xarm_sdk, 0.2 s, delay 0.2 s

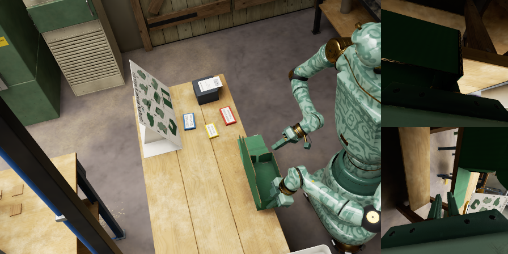R 412 -131 797, 83 -5 -55, 55 26 80, 15. L 565 142 832, 53 -8 -84, 13 99 -1, 9. Base. Camera 882 823 2316, -7 -63 -78, -95 29 -15
right.set_servo_cartesian([411.7, -130.8, 796.7, 124.9, 14.2, 96.0])
right.set_gripper_position(113)
left.set_servo_cartesian([565.1, 142.1, 831.8, -179.3, 32.4, 173.1])
left.set_gripper_position(71)
base.move(0.0, 0.0, 0.0)

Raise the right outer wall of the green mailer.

right.set_servo_cartesian([461.5, -139.5, 767.4, 113.6, 27.6, 95.2])
left.set_servo_cartesian([564.6, 141.7, 828.1, -178.9, 32.3, 173.4])
left.set_gripper_position(0)
